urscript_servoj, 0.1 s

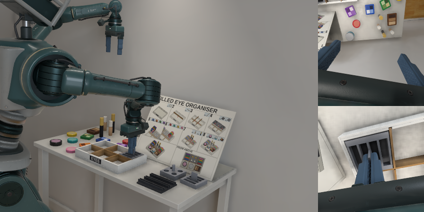R joints 82 15 -108 85 -96 70 144, 455 -32 57, -1 0 -100, -95 -31 1, 3. L joints 133 37 -117 70 -60 103 -152, 511 283 452, 0 0 -100, 0 100 0, 110. Torso joints 402. Base. Camera -296 -1292 604, 56 80 -23, 83 -56 7
servoj([1.4341, 0.2692, -1.8769, 1.4866, -1.6754, 1.2226, 2.5142]) # right
rq_move(248) # right
servoj([2.3147, 0.6514, -2.0405, 1.2143, -1.0415, 1.7902, -2.6583]) # left
rq_move(0) # left
set_torso([0.402])
set_base([0.000, 0.000, 0.0000])

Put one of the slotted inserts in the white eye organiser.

servoj([1.4251, 0.2660, -1.8811, 1.4792, -1.6828, 1.2150, 2.5134]) # right
rq_move(255) # right
